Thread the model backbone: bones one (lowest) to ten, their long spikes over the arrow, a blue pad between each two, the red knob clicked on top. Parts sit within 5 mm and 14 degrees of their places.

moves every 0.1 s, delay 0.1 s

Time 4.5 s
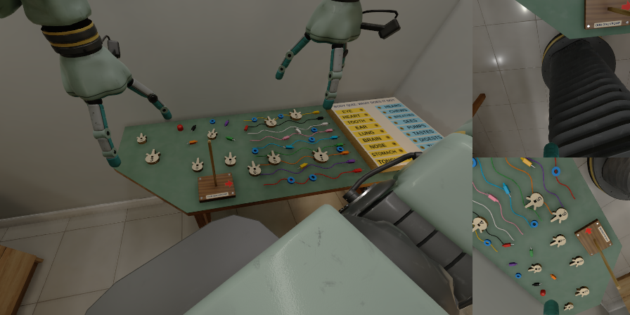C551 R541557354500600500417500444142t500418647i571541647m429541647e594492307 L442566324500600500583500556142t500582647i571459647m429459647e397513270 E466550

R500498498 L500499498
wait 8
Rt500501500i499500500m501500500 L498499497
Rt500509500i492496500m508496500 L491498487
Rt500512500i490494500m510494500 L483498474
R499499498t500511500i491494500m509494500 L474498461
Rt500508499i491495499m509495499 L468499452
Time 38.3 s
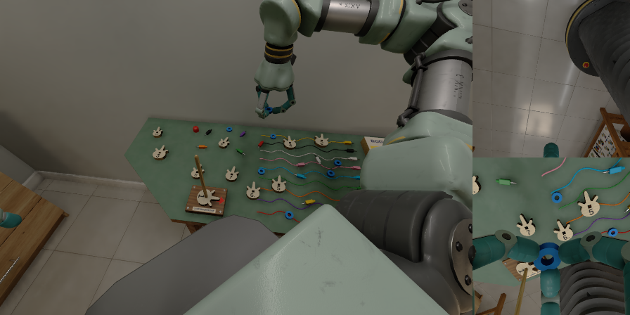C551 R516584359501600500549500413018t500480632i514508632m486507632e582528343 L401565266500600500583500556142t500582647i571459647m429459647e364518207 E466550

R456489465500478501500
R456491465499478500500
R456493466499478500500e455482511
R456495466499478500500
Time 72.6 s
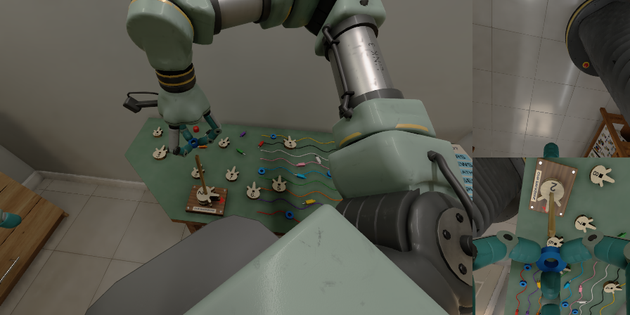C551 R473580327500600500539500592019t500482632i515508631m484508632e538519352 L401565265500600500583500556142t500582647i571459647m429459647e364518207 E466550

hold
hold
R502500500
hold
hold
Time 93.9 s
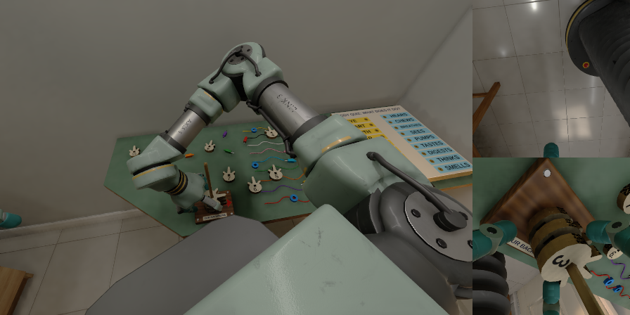C551 R474633319533593518581463545069t500458645i537522645m463522645e503550350 L401565266500600500583500556142t500582647i571459647m429459647e364519207 E466550

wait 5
R500499500
hold
hold
hold
R490491494
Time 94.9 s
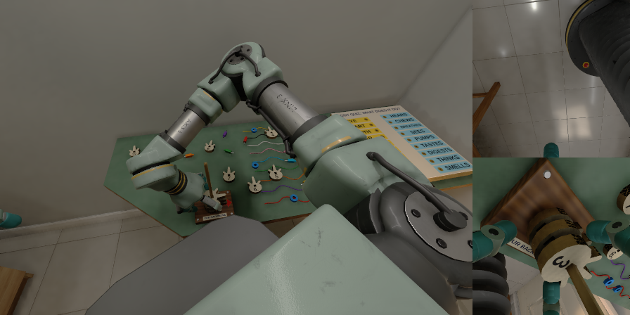C551 R474633319533593518581463545069t500458645i537522645m463522645e503550350 L401565266500600500583500556142t500582647i571459647m429459647e364519207 E466550

R478482490500499501500
R464470490498498502500e480485490
R460464496496496504500
R465461514495495505500
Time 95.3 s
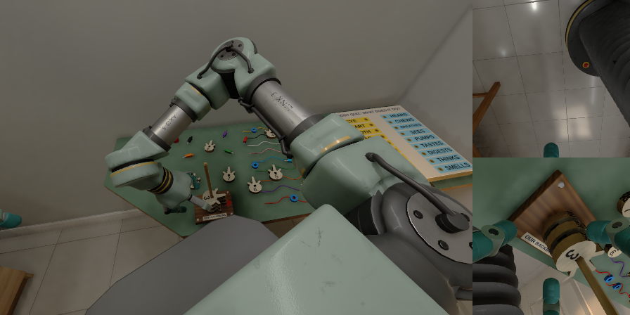C551 R463625317530594517581465548069t500458645i537522645m463522645e497545347 L401566266500600500583500556142t500582647i571459647m429459647e365519207 E466550

R476464532495494505500t500503496i497498495m504498495
R493472549496494505500t500508492i490494487m511494487
R508481557496494505500t500511488i490494488m510494488
R521491560496495505500t500511491i491495492m509495492
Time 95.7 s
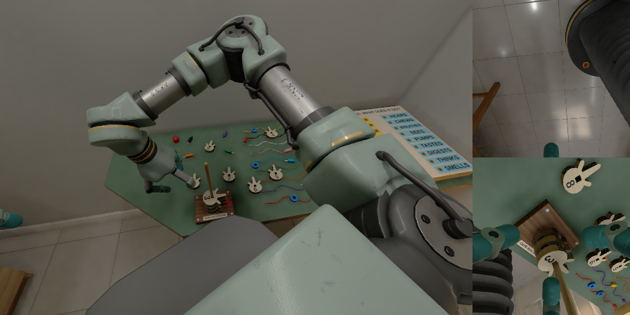C551 R458615331524596513579473555050t500466638i528516635m472516635e506537350 L401566266500600500583500556142t500582647i571459647m429459647e365519208 E466550

R528497559496495505500i497498498m503498498
R534502555496494505500i497498500m503498500
R538506552496494505500t500498504i497498499m503498499
R543510548497494505500t500493504i499499500m501499500
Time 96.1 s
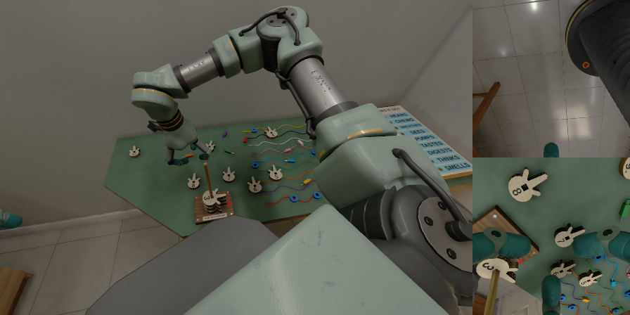C551 R466615349518598510576480561040t500472633i524514633m476514633e520536354 L401566265500600500583500556142t500582647i571459647m429459647e364519207 E466550

R546513544497494505500t500500499i499499500m501500500
R550516538497494505500t500504496i501500500m499500500
R553519532497494505500t500505497
R556523523497495505500
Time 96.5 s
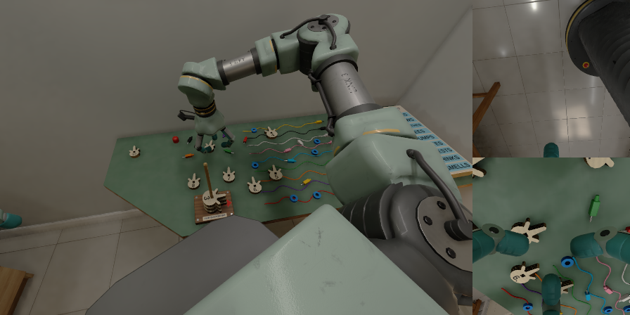C551 R485621366510599506572489568038t500472633i523513632m477513632e546541357 L401566265500600500583500556142t500582647i571459647m429459647e364519207 E466550

R557525514497494505500
R557528503497494505500
R555528495497494505500
R548526487497495505500
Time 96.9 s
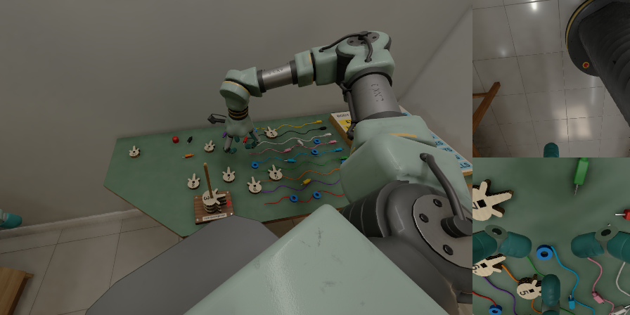C551 R505631369503600502567496574038t500473633i524513632m476513632e568547353 L401565265500600500583500556142t500582647i571459647m429459647e364519207 E466550

R537521485498496504500
R522513488
R510505493
hold
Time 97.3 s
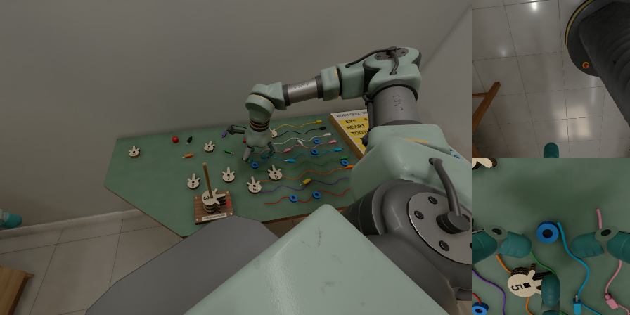C551 R515637365499600500565500576038t500473633i524513632m476513632e578551349 L401565266500600500583500556142t500582647i571459647m429459647e364519207 E466550

R500499499
hold
R500501499
R500514498
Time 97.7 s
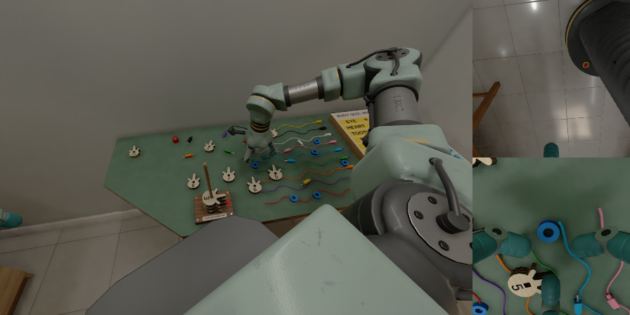C551 R515638365500600500565500576038t500473633i524513632m476513632e578551349 L401566266500600500583500556142t500582647i571459647m429459647e364519207 E466550

R499527497
R499531497
R500525498
R500516499
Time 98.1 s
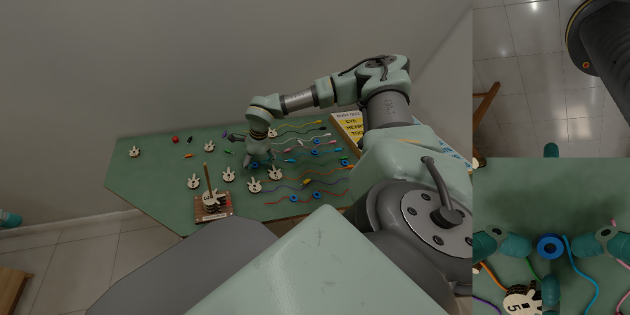C551 R515647364500600500565500576038t500473633i524513632m476513632e576556350 L401566266500600500583500556142t500582647i571459647m429459647e364519207 E466550

R501510499500500500500
hold
hold
hold
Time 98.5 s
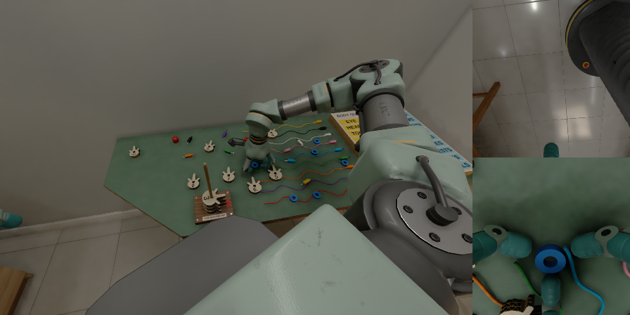C551 R515650364500600500565500576038t500473633i524513632m476513632e575557350 L401565266500600500583500556142t500582647i571459647m429459647e364519207 E466550

Rt500505500i496498500m504498500
hold
Ri496498500m504498500
Rt500503500i496498500m504498500
Rt500503500i496498500m504498500
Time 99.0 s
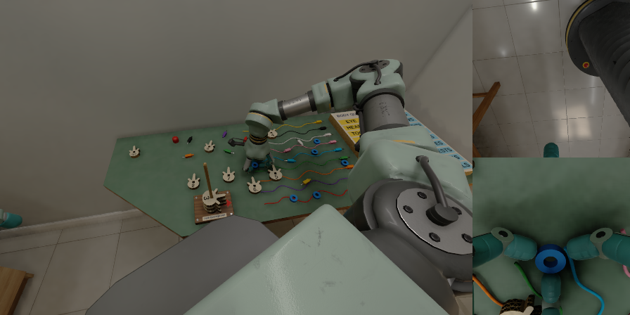C551 R515650364500600500565500576028t500478633i520511632m481511632e575557350 L401565266500600500583500556142t500582647i571459647m429459647e364519207 E466550

Rt500503500i496498500m504498500
Rt500503500i496498500m504498500
Rt500504500i496498500m502499500
Rt500500499i498499499m502499499
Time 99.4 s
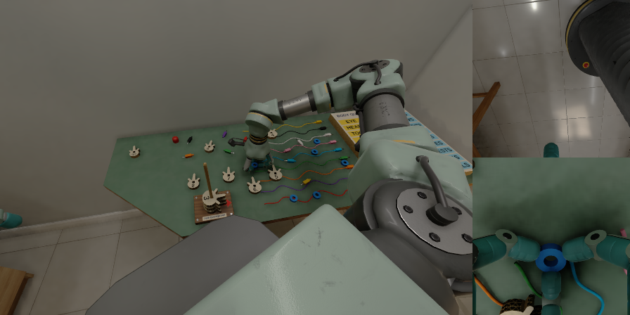C551 R515650364500600500565500576022t500481633i516509633m483509633e575557350 L401565266500600500583500556142t500582647i571459647m429459647e364519207 E466550

Rt500502498i496498497m505497497
Rt500501498m504498497
Rt500501499i498499498m503499498
hold
